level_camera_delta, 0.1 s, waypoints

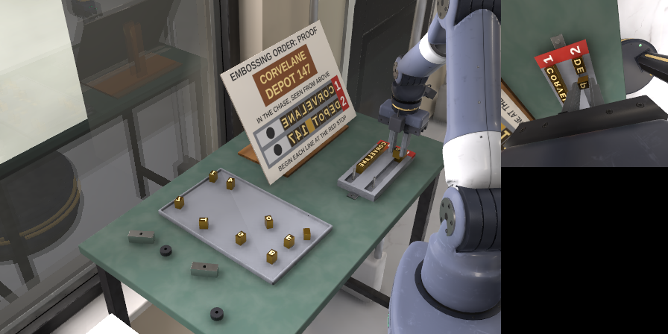R 363 813 1160, 0 100 0, 78 0 -63, 19. Base. Camera 874, -1 60 80, 100 2 0

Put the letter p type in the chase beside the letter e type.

R500509501500500500495 B500500500
